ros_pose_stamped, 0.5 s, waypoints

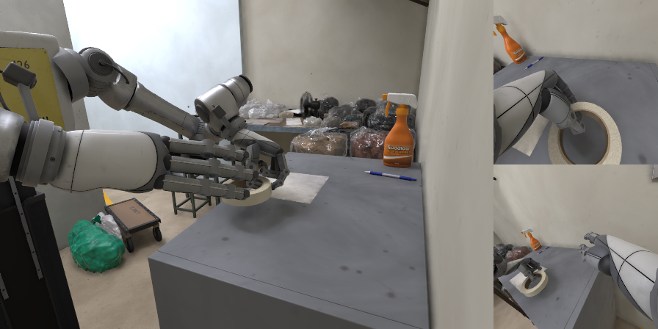R 569 -31 1085, -14 79 -60, 96 25 9, 40, tips 30 105 101, 29 155 104, 5 166 110, -19 157 105. L 585 250 959, 23 -38 -90, -82 -58 3, 5, tips 17 -33 122, 19 -60 123, 7 -47 73, -11 -44 64. Camera 847 -335 1224, -45 84 -30, 89 46 -5
right_pose: {position: {x: 0.5695, y: -0.0306, z: 1.0850}, orientation: {x: -0.531, y: -0.719, z: -0.308, w: 0.328}}
right_gripper: {position: 0.0396}
right_thumb: {thumb_x: 0.0305, thumb_y: 0.1045, thumb_z: 0.1006}
right_index: {index_x: 0.0287, index_y: 0.1548, index_z: 0.1042}
right_middle: {middle_x: 0.0048, middle_y: 0.1658, middle_z: 0.1100}
right_ring: {ring_x: -0.0192, ring_y: 0.1567, ring_z: 0.1049}
left_pose: {position: {x: 0.5852, y: 0.2503, z: 0.9594}, orientation: {x: 0.866, y: -0.445, z: 0.194, w: 0.118}}
left_gripper: {position: 0.0045}
left_thumb: {thumb_x: 0.0168, thumb_y: -0.0329, thumb_z: 0.1219}
left_index: {index_x: 0.0191, index_y: -0.0603, index_z: 0.1233}
left_middle: {middle_x: 0.0069, middle_y: -0.0469, middle_z: 0.0726}
left_ring: {ring_x: -0.0109, ring_y: -0.0438, ring_z: 0.0645}

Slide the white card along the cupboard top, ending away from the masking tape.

right_pose: {position: {x: 0.5258, y: 0.0774, z: 1.0411}, orientation: {x: -0.508, y: -0.790, z: -0.229, w: 0.256}}
right_gripper: {position: 0.0399}
right_thumb: {thumb_x: 0.0304, thumb_y: 0.1037, thumb_z: 0.1012}
right_index: {index_x: 0.0287, index_y: 0.1552, index_z: 0.1040}
right_middle: {middle_x: 0.0049, middle_y: 0.1660, middle_z: 0.1099}
right_ring: {ring_x: -0.0186, ring_y: 0.1563, ring_z: 0.1049}
left_pose: {position: {x: 0.5759, y: 0.3767, z: 0.9623}, orientation: {x: 0.930, y: -0.291, z: 0.209, w: 0.082}}
left_gripper: {position: 0.0000}
left_thumb: {thumb_x: 0.0189, thumb_y: -0.0525, thumb_z: 0.1150}
left_index: {index_x: 0.0225, index_y: -0.0434, index_z: 0.1134}
left_middle: {middle_x: 0.0069, middle_y: -0.0480, middle_z: 0.0677}
left_ring: {ring_x: -0.0109, ring_y: -0.0456, ring_z: 0.0605}
